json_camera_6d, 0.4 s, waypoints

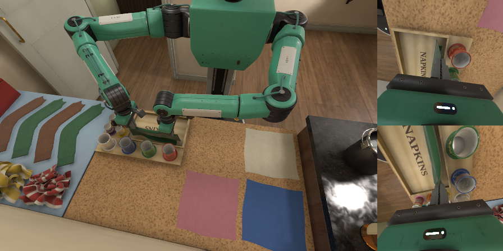R -260 1 828, 3 53 85, -24 83 -51, 2. L -78 33 800, 3 53 85, -24 83 -51, 2. Base. Camera 817, -3 -53 -85
{"right": {"position": [-0.260, 0.001, 0.828], "rotation": [0.971, 0.187, -0.148, -0.237, 0.828, -0.509], "gripper": 0.002}, "left": {"position": [-0.078, 0.033, 0.800], "rotation": [0.972, 0.185, -0.147, -0.235, 0.828, -0.510], "gripper": 0.002}, "base": [0.000, 0.000, 0.000]}

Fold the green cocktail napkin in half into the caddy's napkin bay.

{"right": {"position": [-0.259, 0.000, 0.831], "rotation": [0.971, 0.187, -0.148, -0.237, 0.828, -0.509], "gripper": 0.000}, "left": {"position": [-0.077, 0.032, 0.804], "rotation": [0.972, 0.185, -0.147, -0.235, 0.828, -0.509], "gripper": 0.002}, "base": [0.000, 0.000, 0.000]}
